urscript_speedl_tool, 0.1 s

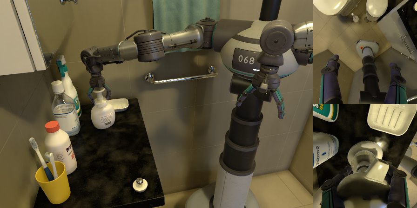R -232 430 756, -1 100 0, 88 1 48, 43, tips 0 -29 96, 8 26 97, -8 26 97. L 241 305 466, 0 100 0, -84 0 55, 83, tips 0 50 96, 8 -49 97, -8 -49 97. Camera 555, -2 52 85, 100 4 0

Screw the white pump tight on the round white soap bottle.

speedl(in_tool([0.000, 0.000, 0.000, 0.00, 0.00, 0.00]), a=5) # right
rq_move(168) # right
set_thumb([0.000, 0.015, 0.000]) # right
set_index([0.000, -0.011, -0.004]) # right
set_middle([0.000, -0.011, -0.004]) # right
speedl(in_tool([0.000, 0.000, 0.000, 0.00, 0.00, 0.00]), a=5) # left
rq_move(0) # left
set_thumb([0.000, 0.000, 0.000]) # left
set_index([0.000, 0.000, 0.000]) # left
set_middle([0.000, 0.000, 0.000]) # left
